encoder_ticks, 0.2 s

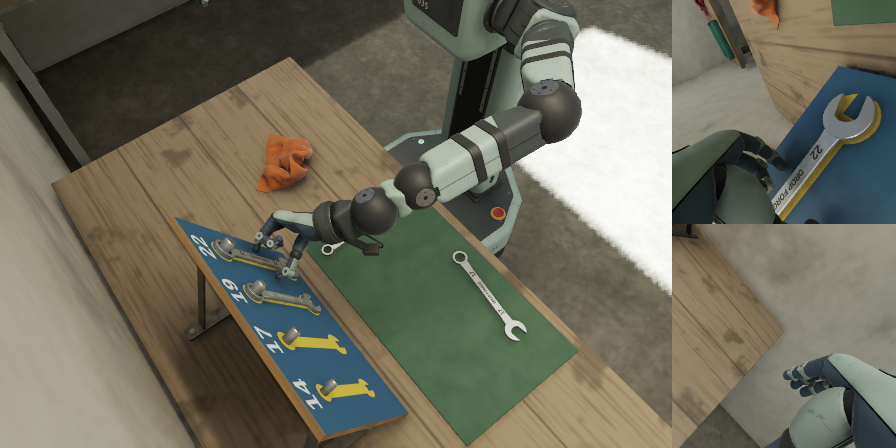R joints 155 42 57 108 71 -15 -27, 483 -221 232, 0 0 -100, 100 0 0, 81, tips 13 -10 103, 18 89 104, 3 90 105, -11 90 102. L joints 113 45 53 69 6 -23 -152, 720 277 127, 88 8 -47, -4 100 9, 35, tips 13 -4 98, 13 -68 100, 5 -36 62, -8 -33 55. Torso joints 635. Base. Camera 847 705 918, -28 -45 -85, -81 59 -4
3809,2522,2699,3279,2854,1875,1743,81,13,-10,103,18,89,104,3,90,105,-11,90,102,3338,2563,2646,2828,2115,1786,323,35,13,-4,98,13,-68,100,5,-36,62,-8,-33,55,635,0,0,2048

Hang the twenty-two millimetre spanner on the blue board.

3808,2520,2698,3275,2853,1875,1741,81,13,-10,103,18,89,104,3,90,105,-11,90,102,3366,2604,2638,2881,2133,1801,311,26,13,-14,92,13,-66,92,5,-36,62,-8,-34,55,634,0,0,2047
